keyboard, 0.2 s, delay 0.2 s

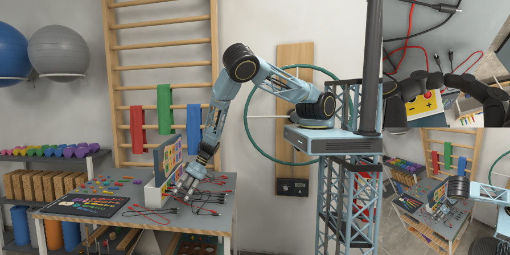R -55 508 1141, -50 85 -16, -16 -27 -95, 0, tips 0 -14 157, 30 123 159, 0 5 158, -30 122 159. Camera 1394, -1 15 99, 100 4 0

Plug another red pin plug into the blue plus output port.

> a34 f8 s32 i2 e1 l1 thumb 0 -2 0 index 0 -1 0 middle 0 -3 0 ring 0 -1 2
